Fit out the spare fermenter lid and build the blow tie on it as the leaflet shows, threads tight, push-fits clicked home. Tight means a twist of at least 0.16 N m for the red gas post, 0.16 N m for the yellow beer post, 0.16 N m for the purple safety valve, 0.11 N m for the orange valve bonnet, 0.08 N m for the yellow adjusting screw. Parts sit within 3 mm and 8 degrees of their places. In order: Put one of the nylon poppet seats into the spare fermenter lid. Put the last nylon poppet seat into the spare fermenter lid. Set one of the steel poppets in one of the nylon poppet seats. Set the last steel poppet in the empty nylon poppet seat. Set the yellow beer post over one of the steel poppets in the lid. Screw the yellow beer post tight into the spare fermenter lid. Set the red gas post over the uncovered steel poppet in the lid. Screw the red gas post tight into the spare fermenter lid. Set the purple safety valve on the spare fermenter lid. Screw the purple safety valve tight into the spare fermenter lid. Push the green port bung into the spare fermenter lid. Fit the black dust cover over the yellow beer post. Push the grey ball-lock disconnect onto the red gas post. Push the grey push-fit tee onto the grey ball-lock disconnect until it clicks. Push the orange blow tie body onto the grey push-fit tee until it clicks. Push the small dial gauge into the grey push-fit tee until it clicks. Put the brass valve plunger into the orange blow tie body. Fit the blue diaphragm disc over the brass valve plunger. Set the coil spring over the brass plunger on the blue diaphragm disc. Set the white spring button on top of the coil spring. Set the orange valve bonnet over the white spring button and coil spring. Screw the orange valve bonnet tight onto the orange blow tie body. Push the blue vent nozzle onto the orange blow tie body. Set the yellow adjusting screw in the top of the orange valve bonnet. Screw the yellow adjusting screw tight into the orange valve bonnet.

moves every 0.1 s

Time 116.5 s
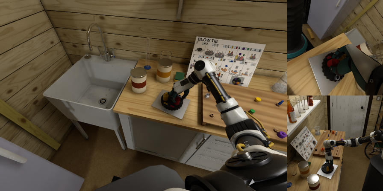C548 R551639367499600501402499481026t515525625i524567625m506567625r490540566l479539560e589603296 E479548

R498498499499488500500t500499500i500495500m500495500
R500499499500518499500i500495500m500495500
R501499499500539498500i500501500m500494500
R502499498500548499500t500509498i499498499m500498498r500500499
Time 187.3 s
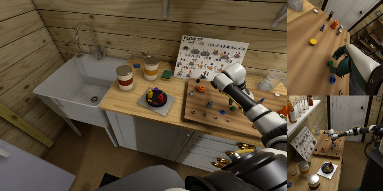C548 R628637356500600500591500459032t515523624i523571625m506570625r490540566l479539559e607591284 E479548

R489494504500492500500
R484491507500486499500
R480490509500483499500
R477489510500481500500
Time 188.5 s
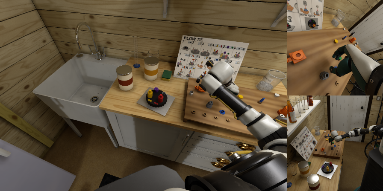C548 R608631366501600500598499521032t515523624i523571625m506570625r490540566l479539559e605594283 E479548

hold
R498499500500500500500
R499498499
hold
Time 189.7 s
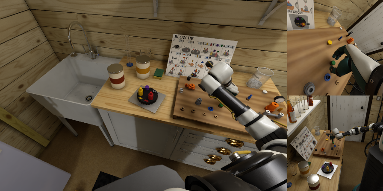C548 R608632366500600500598500520032t515523624i523571625m506570625r490540566l479539559e602596284 E479548

B491489499
hold
hold
R496499502
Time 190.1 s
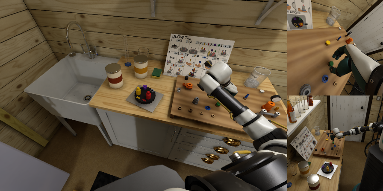C548 R607631366500600500598500521032t515523624i523571625m506570625r490540566l479539559e604597283 E479548

hold
hold
hold
hold
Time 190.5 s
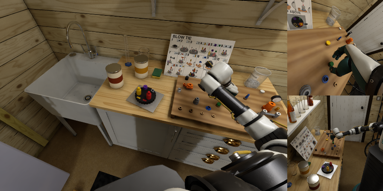C548 R608632366500600500598500520032t515523624i523571625m506570625r490540566l479539559e604596283 E479548

hold
hold
R501505497500503500500
R505511494500506500500
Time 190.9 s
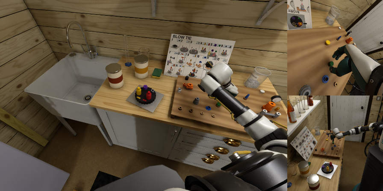C548 R609633365500600500598500518032t515523624i523571625m506570625r490540566l479539559e604596283 E479548

R507514492500507500500
R506512493500506500500
R503507495500504500500
hold
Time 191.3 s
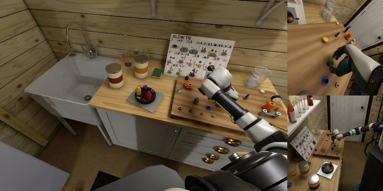C548 R611638363500600500599500511032t515523624i523571625m506570625r490540566l479539559e604598281 E479548

hold
R499498500
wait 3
R499503500
R499507500
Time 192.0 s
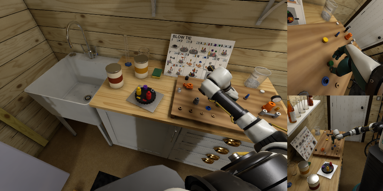C548 R611638363500600500599500511032t515523624i523571625m506570625r490540566l479539559e604598281 E479548

R499510499
R500509499t500504500i500496500m500495500
R500506499
R499503500t500504500i500496500m500495500
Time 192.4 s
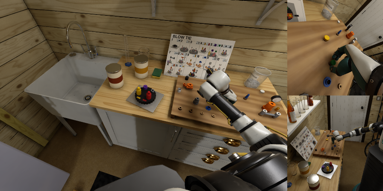C548 R611642363500600500599500511026t515526624i523568625m506567625r490540566l479539559e602601280 E479548

Rt500504500i500496500m500495500
Ri500496500m500495500
Rt500503500i500496500m500495500
Rt500501500i500496500m500499500
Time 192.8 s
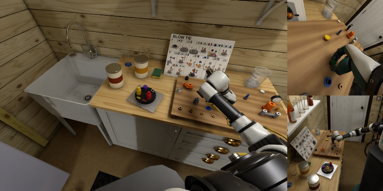C548 R611643363500600500599500511018t516529624i523563625m506562626r490540566l479539559e601602280 E479548

Rt499499500i500496500
Ri500496500m500501499
Rt500503499i500500499m500498499
Rt501510498i499497499m500495498r500500498l500500499
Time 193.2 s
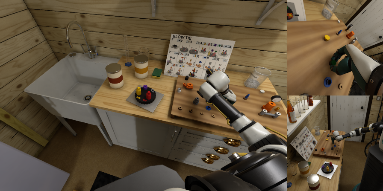C548 R611643363500600500599500511018t515528624i524560625m506562625r490540566l479539559e601602280 E479548

R498494499t501511498m500494499r500500497l501500497
R498490499t501511497i499495498m500494498r500500497
R499485500r500500497l501501497
R499483500t500510497m499493497r500500497
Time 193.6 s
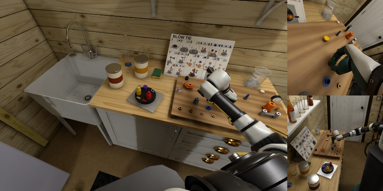C548 R611640363500600500599500511015t515531624i523560625m507561625r490540562l479539556e603599281 E479548

R499481499r500500497l500500498
R499483499r500500497l500500498
R499489499
R499495500i500496499r500501497l500501498
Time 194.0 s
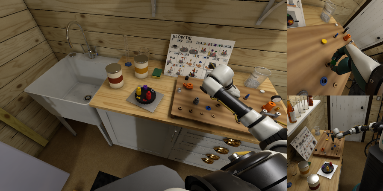C548 R611634363500600500599500511015t515531624i523560624m506561625r490540559l479540554e606594281 E479548

hold
hold
Rr500501499l500501499
R493498502500499500500
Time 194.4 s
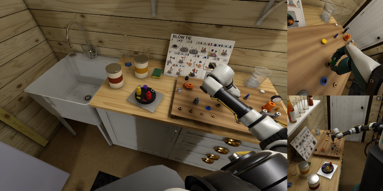C548 R611634363500600500599500511015t515531624i524560625m506561625r490541557l478541552e606594282 E479548

R484497506500497500500
R471496512500495500500i499496499r499501499
R458495518500493500500
R450495521500492500500t500511497
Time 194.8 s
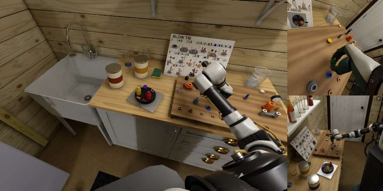C548 R601633368500600500599500517015t515531624i524560625m506561625r490542556l478542551e592607287 E479548

R446495522500492500500t500513497i499495499m500493497
R448495522500492499500t500511497l500500499
R448495522500491499500t500510497i499496499m500494497
R449494521500491499500
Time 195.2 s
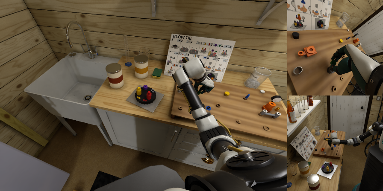C548 R580631377500600499596500529015t515531624i523560625m506561625r490543556l478542551e566616297 E479548

R449494519500491500500r500501500
R448494518500490500500
R447493517500489500500
R447493515500489500500
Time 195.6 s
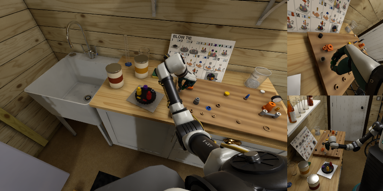C548 R558629385501600498591500542015t515531624i523560625m506561625r490543556l478542550e544616303 E479548

R447493513500490500500
R446493511500490500500
R446492510500489500500
R450494508500488500500
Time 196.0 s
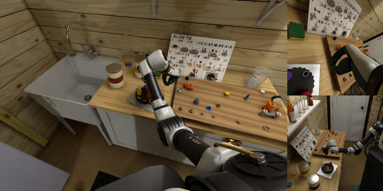C548 R536627390501600498583500555015t515531624i523560625m506561625r490543556l478542550e527612305 E479548

R458497507500488500500
R467504505500490501500
R474512504
R483519502
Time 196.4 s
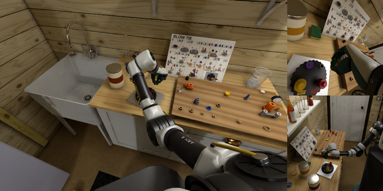C548 R522629393501600498575501566015t515531624i523560625m506561625r490543556l478542550e518610305 E479548

R490521500
R497517499
R499508499500500500500
hold
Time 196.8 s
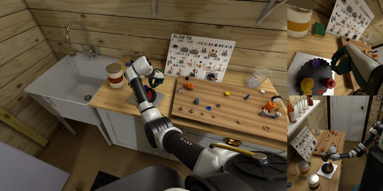C548 R520636394501600497575501566015t515531624i523560625m506561625r490543556l478542550e517611303 E479548

hold
hold
R499498498
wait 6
R500498498
hold
hold
hold
R496503499501500501500
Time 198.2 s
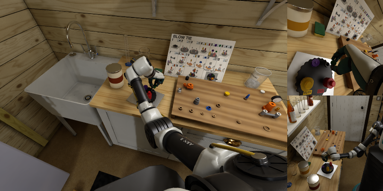C548 R520636394501600497575501566015t515531624i523560625m506561625r490543556l478542550e517611303 E479548

R493508499502500501500
R494510498502500501500
R497508498
R499505499
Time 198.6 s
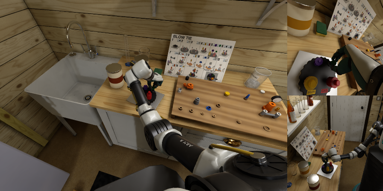C548 R518640394500600500575500566015t515531624i523560625m506561625r490543556l478542550e517612301 E479548

hold
R500501499
R500502499
R500503498
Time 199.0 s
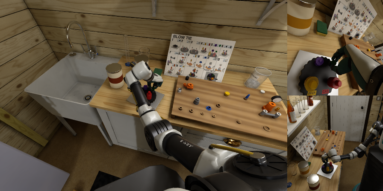C548 R518642394500600500575500566015t515531624i523560625m506561625r490543556l478542550e517612301 E479548

R499502498
Rt501511497m500493498
Rt501513496i499495498m500493497
Rt501515496i499494498m500492497
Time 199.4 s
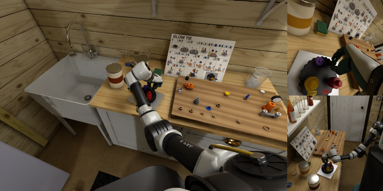C548 R518642394500600500575500566014t515531624i523560625m506561625r490543556l478542550e517612301 E479548

Rt501515495m499491496
hold
R499503498t503527489i498488495m499486493r500499501l501500501
R499508498t505540479i497480491m499479488
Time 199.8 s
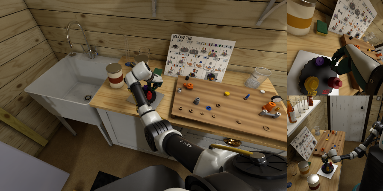C548 R518642394500600500575500566013t515532624i523559625m505560624r490543556l478542551e517612301 E479548

R500512498t506543476i497479490m499477487
R500515498r500501499
R500518499t506543476i494483492
R500522499i492489495m498478489
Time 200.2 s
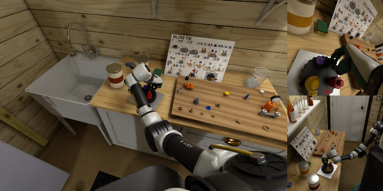C548 R518644395500600501575499566008t514533623i528552622m507561624r490543556l478542551e518613302 E479548

R500523500t507542476
Ri494485493
R502516498
R502511498
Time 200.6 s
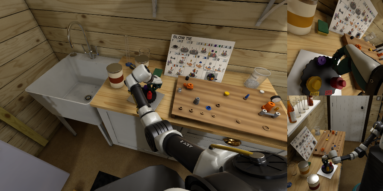C548 R518645396500600502575499566010t511534623i523556623m504562624r490543556l478542551e518613303 E479548

R503506497i497483491
R503501497
R503499497
R504498495t512542476m500475487
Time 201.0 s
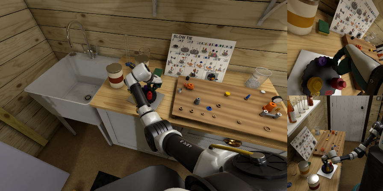C548 R517645394500600500575500566011t509533623i519556623m504563625r490543556l478542551e518612300 E479548

hold
hold
R504497495
R504496495
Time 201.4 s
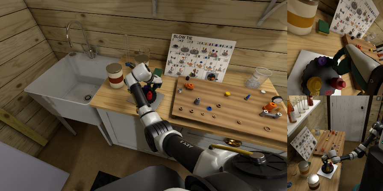C548 R517645394499600500575501566011t509533623i519556623m507563625r490543556l478542551e518613300 E479548

hold
hold
Rt513542476m498474486
hold
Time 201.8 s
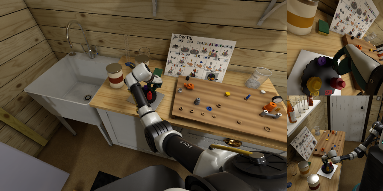C548 R517644394499600500575501566011t509533623i519556623m506563625r490543556l478542551e518613299 E479548

hold
R503498495t506523491i501490496m500486494
R503499496t499500500i500499500m501500500
Rt498498500i499502500m501502500
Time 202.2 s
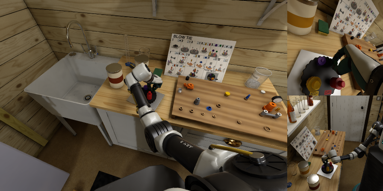C548 R517644394499600500575501566013t511532623i520557624m505563626r490543556l478542551e518613300 E479548

R503500496t498496500i498504500m501504500
Rt500492500i499510501m501507500r500499502l500499502
Rt503491500i501514501m501507499r500498506l500499504
Rt504495501i503513501m500502500r500499503l500499503
